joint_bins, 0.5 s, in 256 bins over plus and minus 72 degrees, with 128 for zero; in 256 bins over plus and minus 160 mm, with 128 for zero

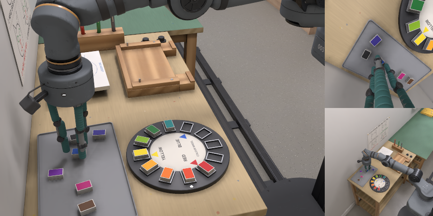R joints 16 -23 79 24 -27 90 79, 737 21 772, 2 0 -100, -99 15 -2, 33. Torso joints 687. Camera 690 660 1321, -18 -79 -59, -98 22 0

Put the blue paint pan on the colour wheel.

127 129 130 127 129 127 128 67 128
